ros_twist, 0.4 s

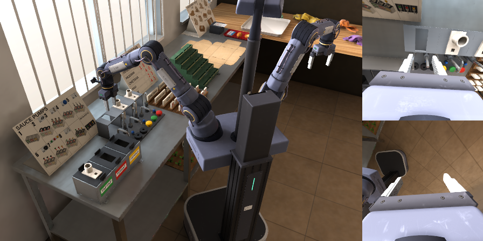R 182 -567 377, 0 0 -100, 0 -100 0, 110. L 393 586 199, 0 0 -100, 70 -71 0, 50. Base. Camera -1102 655 1232, 75 -24 -62, -30 -95 0

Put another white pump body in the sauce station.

right_twist: {linear: {x: 0.000, y: 0.000, z: 0.000}, angular: {x: 0.00, y: 0.00, z: 0.00}}
right_gripper: {position: 0.110}
left_twist: {linear: {x: 0.206, y: -0.088, z: -0.018}, angular: {x: 0.00, y: 0.00, z: 0.00}}
left_gripper: {position: 0.050}
cmd_vel: {linear: {x: 0.000, y: 0.000}, angular: {z: 0.000}}
